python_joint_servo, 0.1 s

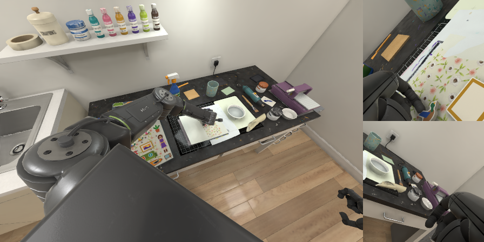R joints -50 52 42 130 70 -40 -9, 378 -380 234, 28 9 -96, 91 28 30, 22, tips 14 15 90, 14 63 92, 6 37 62, -8 34 55, -18 33 50. L joints 66 16 -112 59 40 -62 114, 599 166 10, 0 0 -100, -76 -65 0, 8, tips 14 -25 90, 15 -52 92, 6 -38 53, -8 -36 47, -18 -35 43. Torso joints 795. Base. Head 31 54. Camera 115 36 695, 49 30 -81, 52 -85 0
right.servo_j([-0.873, 0.905, 0.728, 2.270, 1.227, -0.704, -0.159])
right.gripper.move(0.022)
right.move_thumb(0.014, 0.015, 0.090)
right.move_index(0.014, 0.063, 0.092)
right.move_middle(0.006, 0.037, 0.062)
right.move_ring(-0.008, 0.034, 0.055)
right.move_little(-0.018, 0.033, 0.050)
left.servo_j([1.153, 0.287, -1.963, 1.026, 0.698, -1.076, 1.983])
left.gripper.move(0.008)
left.move_thumb(0.014, -0.025, 0.090)
left.move_index(0.015, -0.052, 0.092)
left.move_middle(0.006, -0.038, 0.053)
left.move_ring(-0.008, -0.036, 0.047)
left.move_little(-0.018, -0.035, 0.043)
torso.move(0.795)
base.move(0.000, 0.000, 0.000)
head.move(0.549, 0.950)

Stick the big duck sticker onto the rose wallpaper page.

right.gripper.move(0.023)
left.servo_j([1.153, 0.287, -1.964, 1.026, 0.697, -1.076, 1.984])
left.gripper.move(0.011)
left.move_thumb(0.014, -0.022, 0.090)
left.move_index(0.015, -0.053, 0.091)
left.move_little(-0.018, -0.034, 0.043)
head.move(0.548, 0.949)
